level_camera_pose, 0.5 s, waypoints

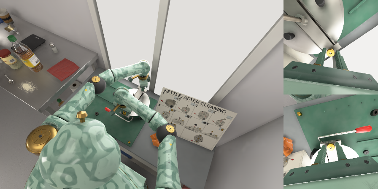R -87 847 391, 0 100 0, -89 0 46, 31. L 25 847 586, 0 100 0, -15 0 99, 31. Base. Camera 966, 2 85 53, 100 -2 0
R478712348500600500411500546031 L506712396500600500485500599031 B500500500

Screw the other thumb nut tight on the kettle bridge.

R478712348500600500418500442031 L506712396500600501405500532031
